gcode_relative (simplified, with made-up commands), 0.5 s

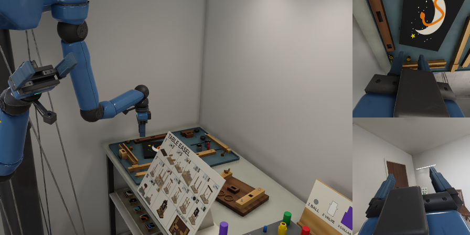R 529 -295 727, 80 -12 59, -14 -99 -1, 94. L 121 588 104, 0 1 -100, 67 -74 -1, 40. Base. Camera 1148 -814 943, -46 79 -40, 85 52 3

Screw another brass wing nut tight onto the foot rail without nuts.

T1 G91 G1 X-0.1 Y1.2 Z0.3
T2 G91 G1 X-0.1 Y0.5 Z-0.3
M100 (base) -0.3 4.9 0.1
